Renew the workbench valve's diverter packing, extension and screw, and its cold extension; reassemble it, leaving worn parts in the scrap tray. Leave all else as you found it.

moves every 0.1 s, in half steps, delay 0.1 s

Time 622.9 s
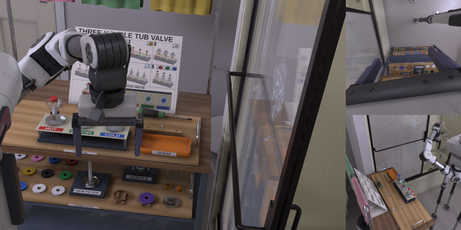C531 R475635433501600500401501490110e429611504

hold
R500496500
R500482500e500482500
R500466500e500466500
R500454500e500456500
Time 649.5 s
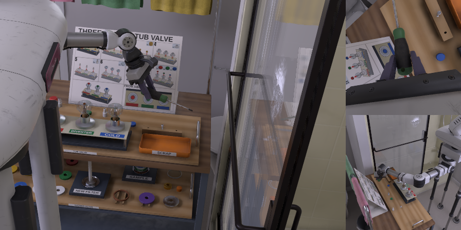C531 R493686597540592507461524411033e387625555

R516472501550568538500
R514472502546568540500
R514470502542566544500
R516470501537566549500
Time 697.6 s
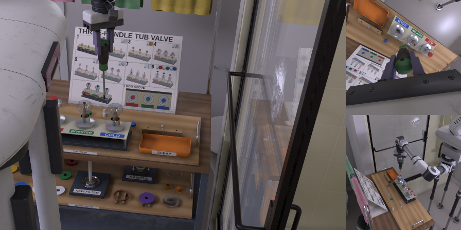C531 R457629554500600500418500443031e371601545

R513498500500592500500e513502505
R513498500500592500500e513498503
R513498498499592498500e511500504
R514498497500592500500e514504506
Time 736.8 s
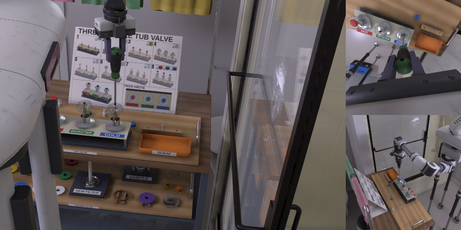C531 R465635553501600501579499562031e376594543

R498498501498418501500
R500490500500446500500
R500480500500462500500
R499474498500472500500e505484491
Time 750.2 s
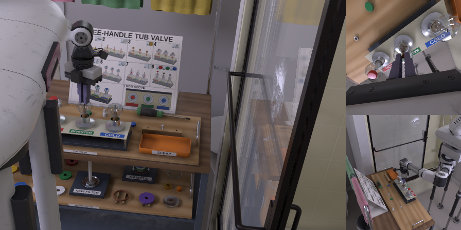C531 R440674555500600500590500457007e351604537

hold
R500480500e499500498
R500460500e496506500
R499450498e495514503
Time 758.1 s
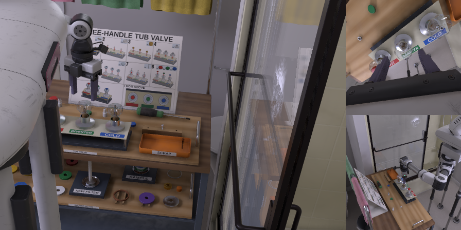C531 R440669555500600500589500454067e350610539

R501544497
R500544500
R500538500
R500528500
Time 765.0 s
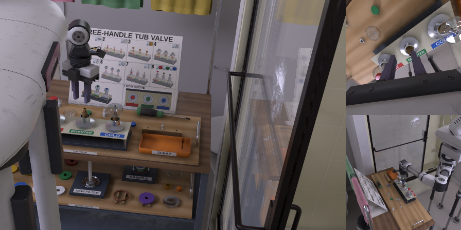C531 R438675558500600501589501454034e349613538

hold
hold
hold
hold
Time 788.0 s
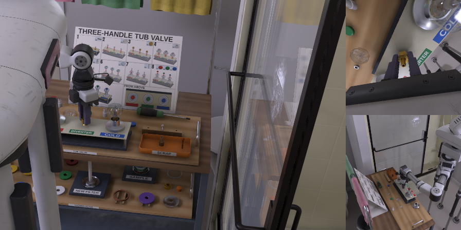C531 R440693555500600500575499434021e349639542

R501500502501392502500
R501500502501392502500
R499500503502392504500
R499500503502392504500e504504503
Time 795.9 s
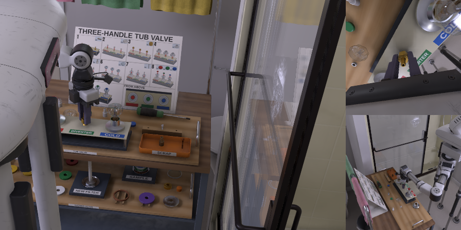C531 R440693555501600500579499439021e349639542

R502500504501392502500
R500500504501390502500
R499500503501390502500e503508501
R499500503501392502500
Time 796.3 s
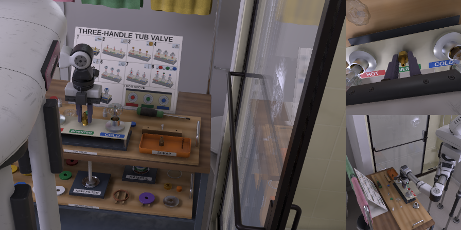C531 R440693555501600500600499505021e349639542

R499500503499392503500
R499500503499392503500
R499500503499392503500e508504503
R499500503500394504500
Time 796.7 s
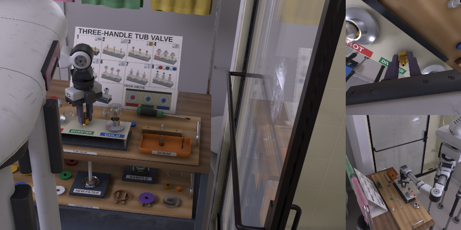C531 R440693555501600500565499576021e349640542

R499500503499428503500
R499500503499470503500
hold
hold
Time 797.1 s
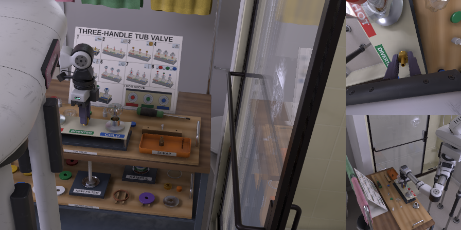C531 R440693555500600500519500598021e350641542

R500500500500500500500
hold
hold
hold
R500500500500500500510
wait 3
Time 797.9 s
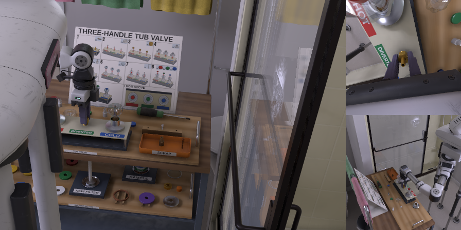C531 R440693555500600500518500598021e350641542

hold
hold
R500500500500502500500
R500500500500530500500
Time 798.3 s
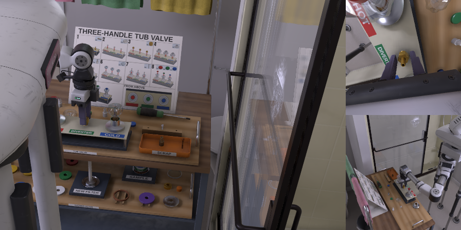C531 R440693555500600500518500598031e350641542

R498500501500572500500
R498500501498598501500
R499500503498606501500
R501500502500608500500
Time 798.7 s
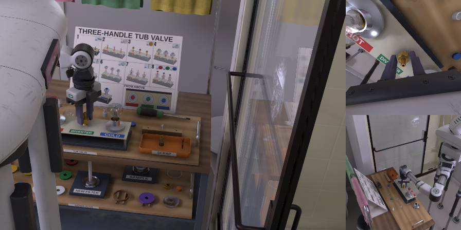C531 R440693555500600500574501568031e350639542

R500500500499608498500
R500500500499608498500e495502498
R500500500499608498500
R500500500500608500500
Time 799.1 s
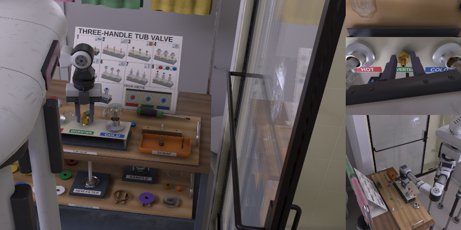C531 R440693555500600500600500494031e350639542

R500498500500608500500
R500500500500608500500
R500500500497608499500
R500500500497608499500
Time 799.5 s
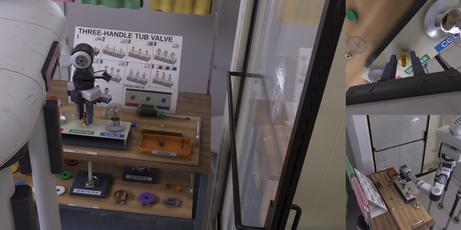C531 R440693555500600500572500431031e350637542

R500500500499608498500
R500500500500608500500
R500500500500608500500
R500500500500608500500
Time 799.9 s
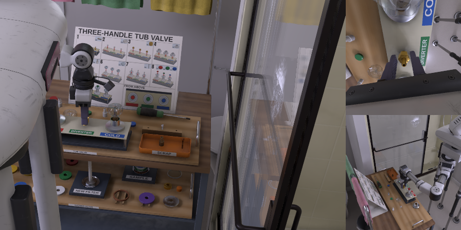C531 R440693555500600500500500400031e350636542

R500500500499608498500
R500500500497608499500e497504499
R500500500498608501500
R500502500500608500500
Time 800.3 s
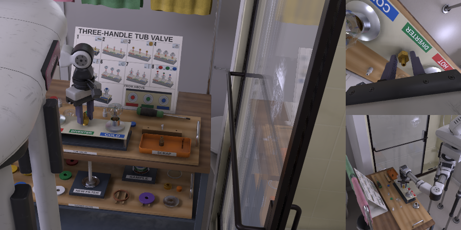C531 R440693555500600500428500431031e349636542

R500502500500608500500
R500500500500608500500
R500498500497608499500
R500498500497608499500
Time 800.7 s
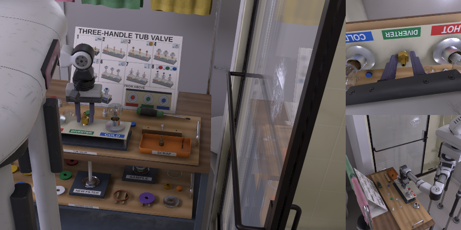C531 R440693555500600500400500504031e350635542

R500500500500608500500e500504500
R500500500500580500500
R500500500500538500500
hold
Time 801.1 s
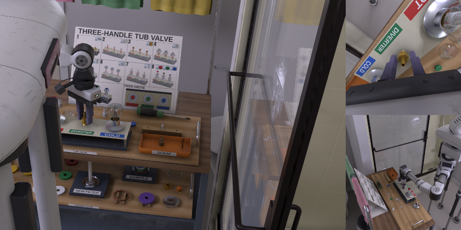C531 R440693555500600500423500564031e350635542

R500500500500500500485
hold
hold
hold
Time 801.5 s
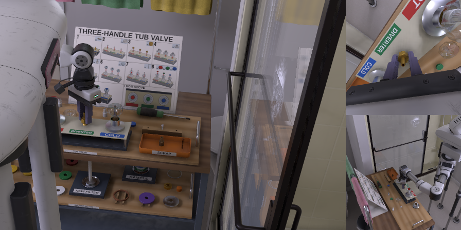C531 R440693555500600500424500565021e350635542

hold
R498500501500472500500
R498500501500428500494
R500500500501400502500
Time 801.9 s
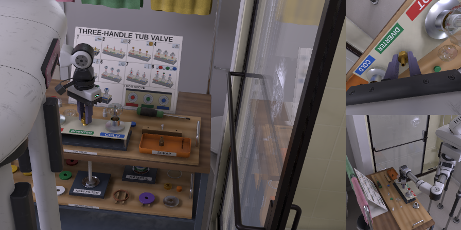C531 R440693555500600500415500553021e350635542

R500500500501392502500e498502501
R500500500503392501500
R500500500501392502500e500506500
R500500500501392502500
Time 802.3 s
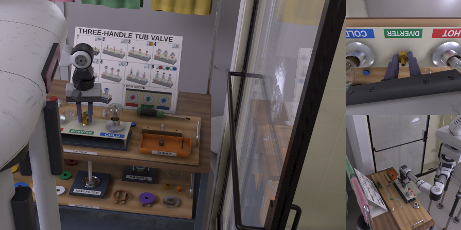C531 R440693555500600500403500476021e349635542

R500500500501392502500
R500500500501392502500e505504502
R500500500501392502500
R501500502501392502500
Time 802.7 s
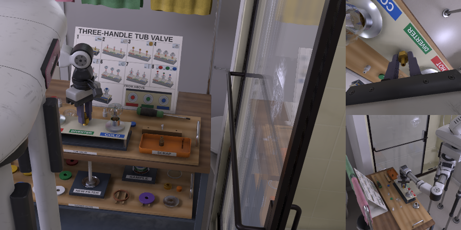C531 R440693555501600500459500409021e349637542

R501500502501392502500
R501500502501392502500e508504503
R501500502501392502500
R501500502501392502500
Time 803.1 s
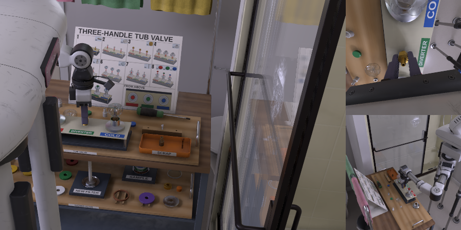C531 R440693555501600500537500407021e349637542

R501500502501392502500
R501500502501392502500e501504502
R502500504501392502500
R502500504501392502500
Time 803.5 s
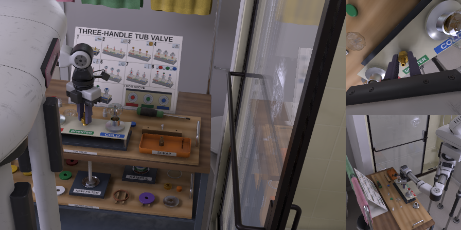C531 R440693555501600500588499453021e349638542

R500500504501392502500e505506502
R499500503501392502500
R499500503501390502500
R499500503502390504500
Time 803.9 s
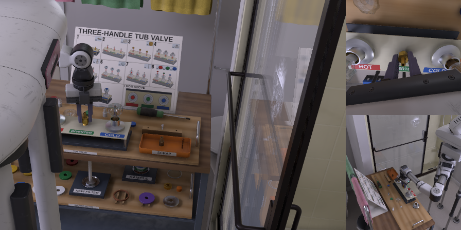C531 R440693555501600500595499531021e349639542

R499500503502392504500e504504503
R499500503499392503500
R499500503499392503500
R499500503501420502500
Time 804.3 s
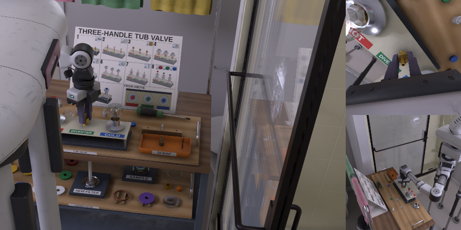C531 R440692555501600500543500590021e349640542

R499500503499462503500
hold
hold
R499500503501502502510
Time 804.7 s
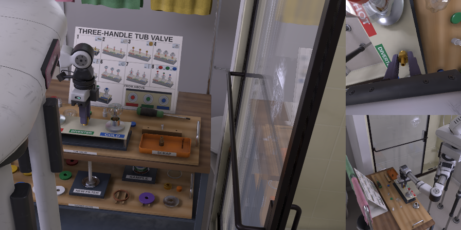C531 R440692555500600500518500598021e350640542

hold
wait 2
R498500501
hold
R500500500500510500500
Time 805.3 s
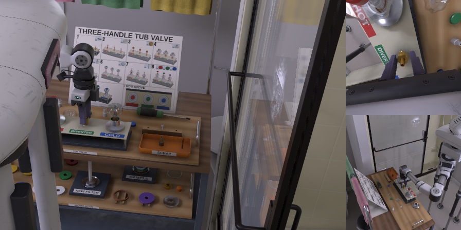C531 R440692555500600500519500598031e350639542

R500500500500548500500
R500500500498588501500e503502501
R500500500497606499500
R500500500499608498500
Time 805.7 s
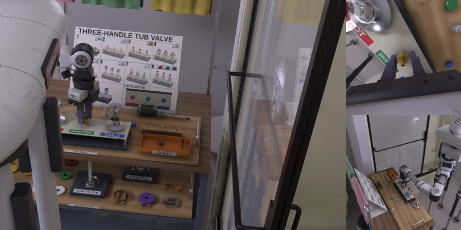C531 R440692555499600500550500586031e350639542

R500500500500608500500
R500500500500608500500
R500500500499608498500
R500500500497608499500e500504500
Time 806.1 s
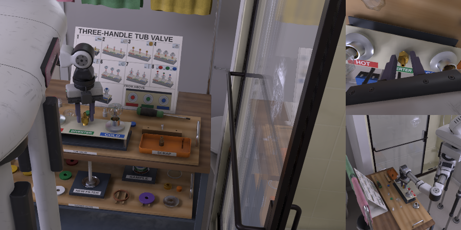C531 R440692555500600500599500514031e350637542

R500500500498608501500
R500500500500608500500
R500500500499608498500
R499500498499608498500
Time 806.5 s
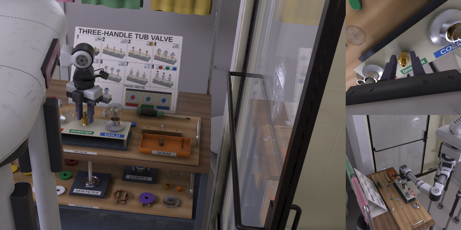C531 R440692555500600500578500438031e350637542

R500500500500608500500
R500500500500608500500
R500500500497608499500e497502499
R500500500497608499500
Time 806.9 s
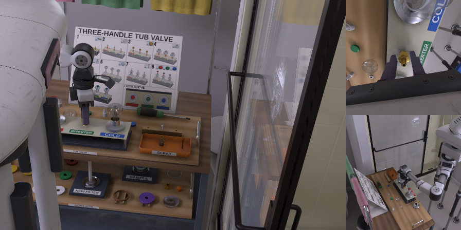C531 R440692555500600501520501402031e350636542

R500500500500608500500
R500500500500608500500
R500500500498608501500
R500500500497608499500e500502500
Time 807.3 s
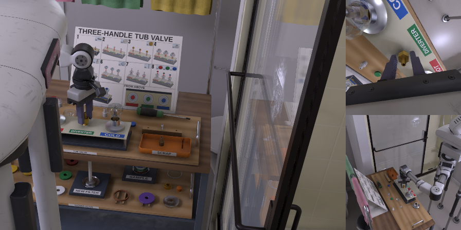C531 R440692555500600500443500418031e350635542

R500500500499608498500
R500500500499608498500
R500500500500608500500
R500500500500608500500
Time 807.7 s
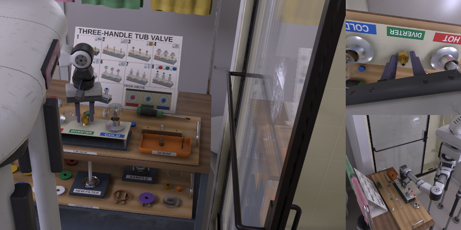C531 R440692555500600500400500494031e349635542

R500500500500608500500
R500500500500598500500e500504500
R500500500500558500500
R500500500500520500500
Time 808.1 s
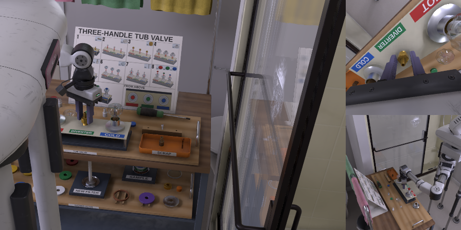C531 R440692555500600500419500558031e349635542

hold
R500500500500500500485
hold
hold
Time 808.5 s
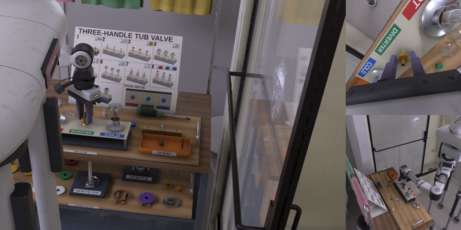C531 R440693555500600500424500565031e349635542

hold
hold
hold
R500500500500490500494
R500500500500450500500
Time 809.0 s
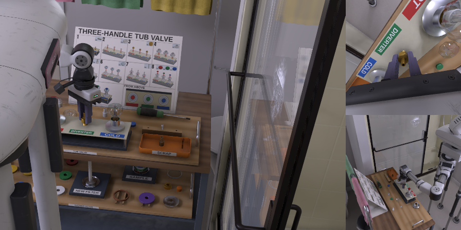C531 R440693555500600500424500565021e349635542

R500500500500412500500
R500500500500396500500
R500500500501392502500e498502501
R500500500501392502500
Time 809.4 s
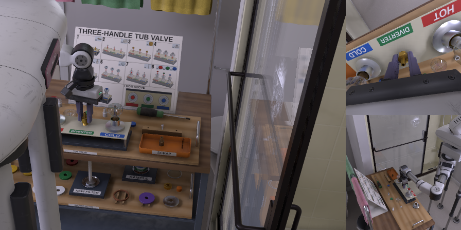C531 R440692555500600500401500517021e349635542

R500500500501392502500e503506501
R500500500501392502500
R500500500501392502500
R501500502501392502500
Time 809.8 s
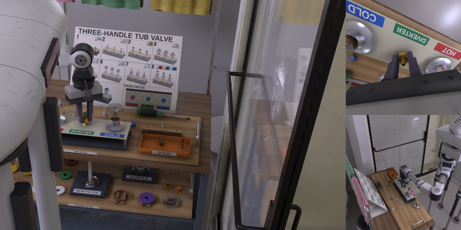C531 R440692555500600500420500441021e349636542

R501500502501392502500e505506502
R501500502501392502500
R501500502501392502500
R501500502501392502500
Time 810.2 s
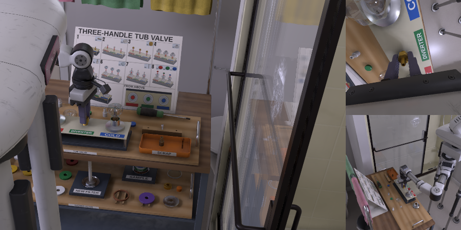C531 R440692555501600500487500401021e349637542

R501500502501392502500
R501500502501392502500
R501500502501392502500e504502503
R501500502501390502500
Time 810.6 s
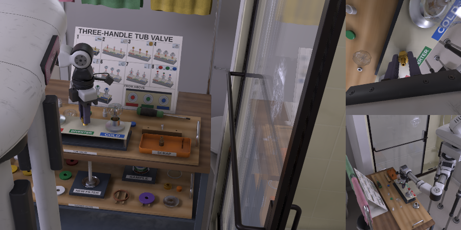C531 R440692555501600500562500422021e349637542

R501500502501390502500e501506502
R501500502501392502500
R499500503501392502500
R499500503501392502500e503502501
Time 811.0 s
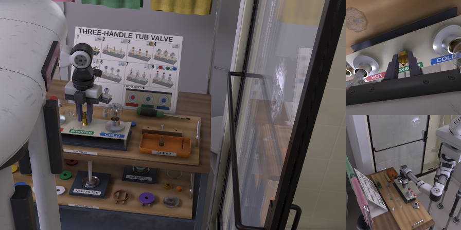C531 R440692555501600500600499491021e349638542

R499500503499392503500
R499500503499392503500
R499500503500392504500e509504505
R499500503500392504500
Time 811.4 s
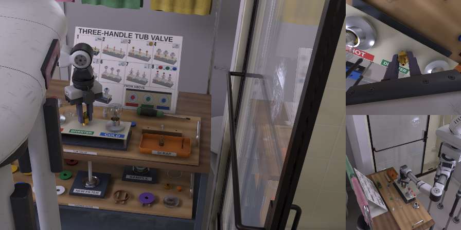C531 R440692555501600500575499566021e349638542

R499500503501402502500
R499500503501440502500
hold
hold
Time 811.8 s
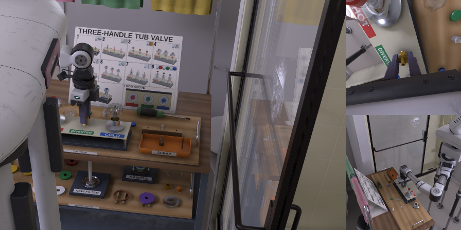C531 R440692555500600500520500598021e350639542

R499500503501500502510
hold
hold
hold
hold
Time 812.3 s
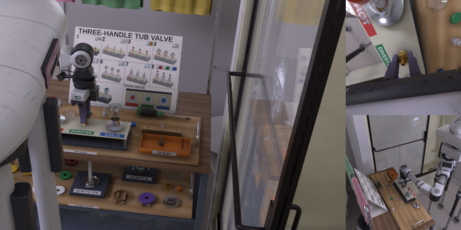C531 R440692555500600500518500598024e350639542

hold
hold
R500500500500528500500
R500500500497572499500
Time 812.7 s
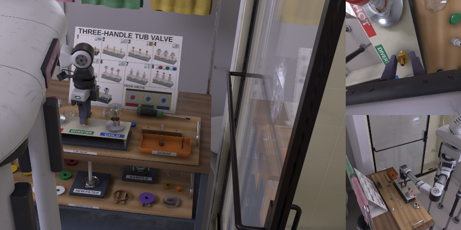C531 R440692555500600501521500598031e350639542

R499500498497600499500e497502499
R500500500500606500500
R500500500500608500500
R500498500499608498500
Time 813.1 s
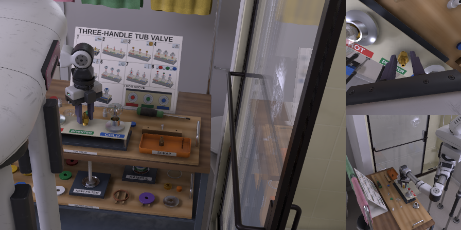C531 R440692555500600500580500560031e350639542

R500500500499608498500
R500500500500608500500
R500500500500608500500
R500500500498608501500e503502501
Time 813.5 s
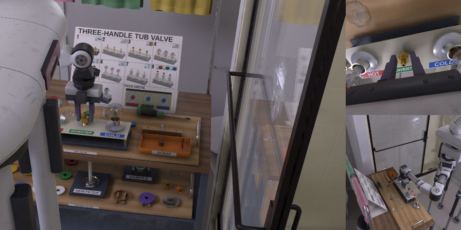C531 R440692555500600500599500484031e350637542

R500500500497608499500
R500500500499608498500
R500502500500608500500
R500500500500608500500
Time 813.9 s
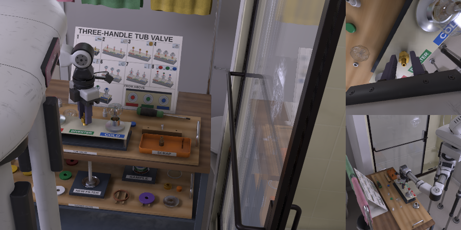C531 R440692555500600500557500418031e350637542

R500500500499608498500
R500500500497608499500e500506500
R500500500498608501500
R500500500500608500500
